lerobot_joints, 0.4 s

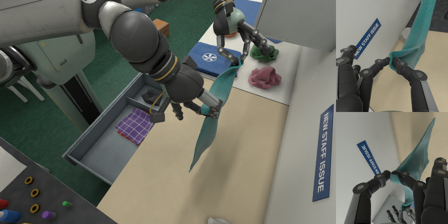R joints 134 13 -127 61 -50 29 -24, 783 -103 1245, 59 21 -78, -81 16 -56, 0, tips 0 -11 143, 23 89 140, 0 7 143, -23 82 144. L joints 101 34 -66 65 -66 8 142, 781 128 1241, 58 -60 -55, -82 -43 -39, 0, tips 0 8 146, 23 -77 145, 0 -9 148, -23 -77 145. Torso joints 690. Base. Camera 832 -357 1592, -32 49 -81, 87 49 -4
{"right_j1.pos": 133.9, "right_j2.pos": 13.0, "right_j3.pos": -127.3, "right_j4.pos": 61.4, "right_j5.pos": -49.8, "right_j6.pos": 29.3, "right_j7.pos": -23.7, "right_grip.pos": 0, "right_thumb_x.pos": 0.0, "right_thumb_y.pos": -11.2, "right_thumb_z.pos": 143.3, "right_index_x.pos": 23.0, "right_index_y.pos": 88.6, "right_index_z.pos": 140.3, "right_middle_x.pos": 0.0, "right_middle_y.pos": 6.6, "right_middle_z.pos": 143.2, "right_ring_x.pos": -23.0, "right_ring_y.pos": 82.1, "right_ring_z.pos": 143.7, "left_j1.pos": 100.7, "left_j2.pos": 34.0, "left_j3.pos": -65.9, "left_j4.pos": 64.9, "left_j5.pos": -65.5, "left_j6.pos": 7.8, "left_j7.pos": 142.0, "left_grip.pos": 0, "left_thumb_x.pos": 0.0, "left_thumb_y.pos": 8.2, "left_thumb_z.pos": 145.8, "left_index_x.pos": 23.0, "left_index_y.pos": -77.4, "left_index_z.pos": 145.4, "left_middle_x.pos": 0.0, "left_middle_y.pos": -8.9, "left_middle_z.pos": 148.3, "left_ring_x.pos": -23.0, "left_ring_y.pos": -77.3, "left_ring_z.pos": 145.2, "t1.pos": 690.3, "forward.pos": 0.0, "left.pos": 0.0, "turn_left.pos": 0.0}

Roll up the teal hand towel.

{"right_j1.pos": 133.9, "right_j2.pos": 13.0, "right_j3.pos": -127.3, "right_j4.pos": 61.4, "right_j5.pos": -49.8, "right_j6.pos": 29.3, "right_j7.pos": -23.7, "right_grip.pos": 0, "right_thumb_x.pos": 0.0, "right_thumb_y.pos": 8.7, "right_thumb_z.pos": 133.1, "right_index_x.pos": 23.0, "right_index_y.pos": 88.7, "right_index_z.pos": 139.7, "right_middle_x.pos": 0.0, "right_middle_y.pos": -20.1, "right_middle_z.pos": 127.3, "right_ring_x.pos": -23.0, "right_ring_y.pos": 81.7, "right_ring_z.pos": 143.9, "left_j1.pos": 100.7, "left_j2.pos": 34.0, "left_j3.pos": -65.9, "left_j4.pos": 64.9, "left_j5.pos": -65.6, "left_j6.pos": 7.8, "left_j7.pos": 142.0, "left_grip.pos": 0, "left_thumb_x.pos": 0.0, "left_thumb_y.pos": -17.0, "left_thumb_z.pos": 131.2, "left_index_x.pos": 23.0, "left_index_y.pos": -77.3, "left_index_z.pos": 145.4, "left_middle_x.pos": 0.0, "left_middle_y.pos": 30.8, "left_middle_z.pos": 121.3, "left_ring_x.pos": -23.0, "left_ring_y.pos": -78.1, "left_ring_z.pos": 145.3, "t1.pos": 690.3, "forward.pos": 0.0, "left.pos": 0.0, "turn_left.pos": 0.0}
